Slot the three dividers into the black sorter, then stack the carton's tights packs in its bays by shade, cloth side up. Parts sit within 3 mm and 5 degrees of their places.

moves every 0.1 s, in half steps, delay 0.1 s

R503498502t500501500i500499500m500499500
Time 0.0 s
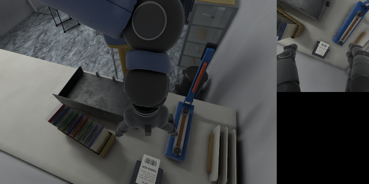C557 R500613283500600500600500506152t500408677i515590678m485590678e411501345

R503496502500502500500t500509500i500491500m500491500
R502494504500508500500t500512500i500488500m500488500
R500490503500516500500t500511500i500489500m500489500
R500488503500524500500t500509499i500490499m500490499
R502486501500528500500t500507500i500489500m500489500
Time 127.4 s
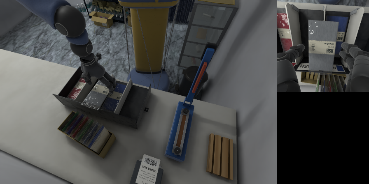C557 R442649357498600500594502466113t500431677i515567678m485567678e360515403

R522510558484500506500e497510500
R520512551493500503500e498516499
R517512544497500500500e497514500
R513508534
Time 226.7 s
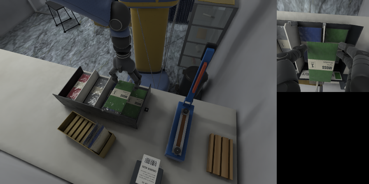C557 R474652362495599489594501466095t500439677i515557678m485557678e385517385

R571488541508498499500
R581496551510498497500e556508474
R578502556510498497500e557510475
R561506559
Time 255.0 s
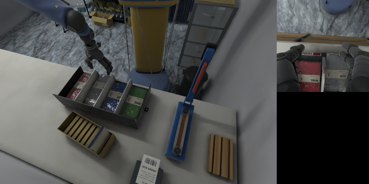C557 R425673405499600500594501466114t500431677i515568678m485567678e335539432

R491496464
R494498471
R496498482
hold
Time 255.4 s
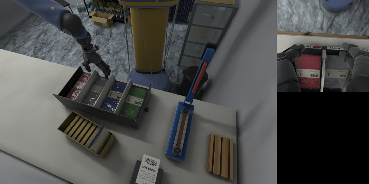C557 R423673399499600500594501466114t500431677i515568678m485567678e335537431

hold
hold
R503492502
R505486504
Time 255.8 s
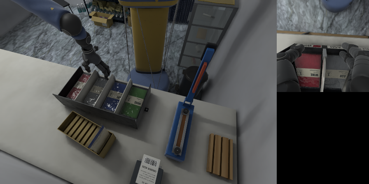C557 R423673399499600500594501466114t500431677i515568678m485567678e335537431

R504474508
R505466511
R507456507498498499500
R509452501496494499500e488476521
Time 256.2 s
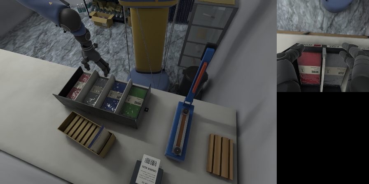C557 R424666400499600499594501467114t500431677i515568678m485567678e334534433

R509450487490490497500e485476524
R509452470485486494500e478478534
R510458455480480493500
R510452441475476490500
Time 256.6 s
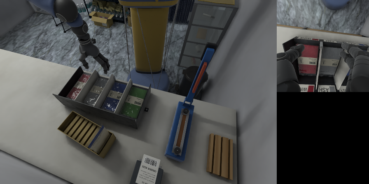C557 R425658396502600491597496474114t500431677i515568678m485567678e332531436

R513458438473474490500
R511458437473474490500
R512462435473474490500
R512466432473474490500e474506557
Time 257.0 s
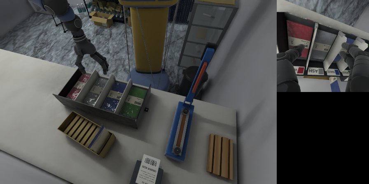C557 R428649380513595473599486497114t500431677i515568678m485567678e325530448

R513470428471474489500e474508553
R513472423472472487500
R512478422472472487500
R511480419472474487500
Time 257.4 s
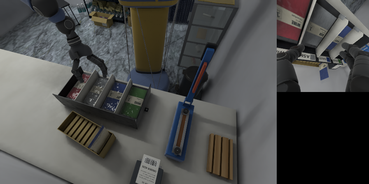C557 R430643364527587460596480520114t500431677i515568678m485567678e322532455

R513486416471474489500
R515490414471474489500e496518509
R514490412472474487500
R513490413472474487500
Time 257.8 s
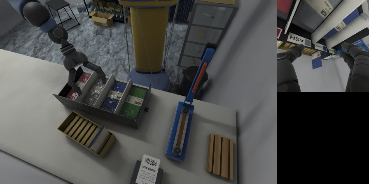C557 R433640345541576450589479541114t500431677i515568678m485567678e322535456

R512496415472474487500
R513498413471474486500e511528478
R514502412471474486500e517530466
R514506412471474489500e523528455
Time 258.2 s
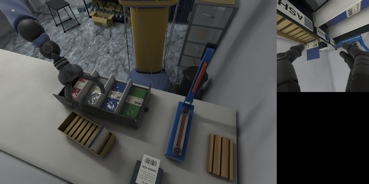C557 R435639326557562446577482561114t500431677i515568678m485567678e325540450

R514514412471474489500
R514514412472474487500
R514516412472474487500
R515518414474476489500e549548429
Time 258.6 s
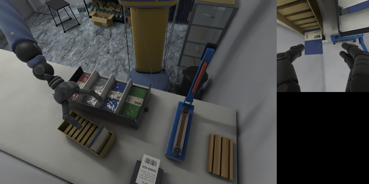C557 R438642307572547449562490578114t500431677i515568678m485567678e331548438

R513516423475478490500
R512514435479482492500
R510508455485488494500
R507504473491492496500
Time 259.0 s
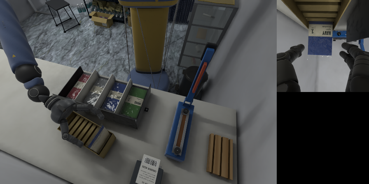C557 R439645294580537453551498586114t500431677i515568678m485567678e338554429

hold
hold
hold
hold
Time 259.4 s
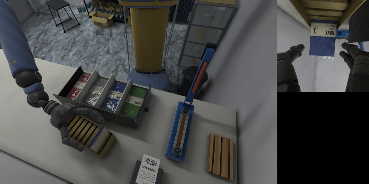C557 R440645292582534454549500587114t500431677i515568678m485567678e341557425

R507500497
R513502495
R521504491498500499500
R528506488
